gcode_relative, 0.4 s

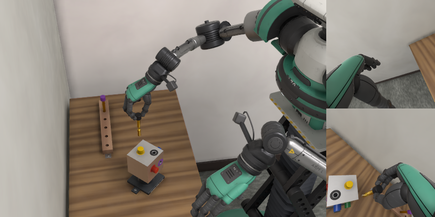R 517 -218 1090, 1 0 -100, 100 -6 1, 13, tips 15 34 124, 24 63 125, 6 61 125, -10 42 56, -22 42 51. L 486 295 1241, -1 -1 -100, -100 -5 1, 96, tips 15 12 123, 21 -106 124, 4 -106 125, -13 -107 122, -28 -104 102. Base. Camera 819 812 2076, -26 -70 -67, -94 35 1

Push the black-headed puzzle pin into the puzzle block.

T1 G91 G1 X-20.0 Y58.8 Z3.1 A0.0 B-0.3 C13.2 S0.0
